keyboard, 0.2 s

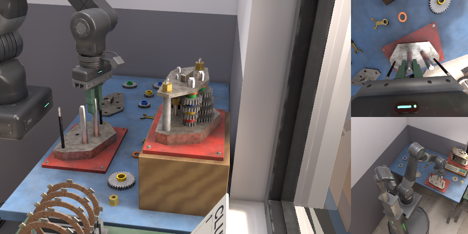R -207 443 963, 0 100 0, -45 0 -89, 17. Base. Camera 566, 1 44 90, 100 -3 0

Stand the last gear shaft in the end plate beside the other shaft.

> d1 f4 x17
